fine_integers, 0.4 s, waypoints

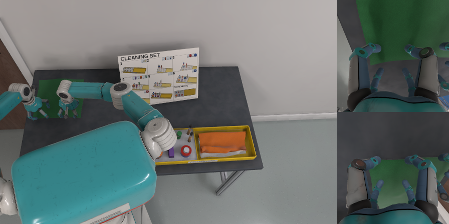R 512 18 832, 7 14 -99, 90 42 12, 70, tips 0 -42 123, 41 0 123, 0 42 123, -41 0 123. L 557 148 830, -4 -15 -99, 44 -89 12, 69, tips 0 41 123, 41 0 123, 0 -41 123, -42 0 123. Base. Camera -320 -69 2167, 41 -26 -87, -41 -91 8
51150,1848,83185,-16639,-26327,-2418,6997,0,-4184,12289,4134,0,12316,0,4153,12298,-4134,0,12291,55716,14845,83032,29207,6707,-1099,6923,0,4136,12342,4117,0,12306,0,-4127,12313,-4167,0,12307,0,0,0

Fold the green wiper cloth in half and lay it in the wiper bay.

51054,1844,81877,-16633,-26334,-2424,7037,0,-4203,12292,4168,0,12320,0,4182,12301,-4167,0,12295,55557,15038,81804,29159,6718,-1155,6934,0,4156,12343,4148,0,12310,0,-4126,12319,-4125,0,12312,-5,-3,6
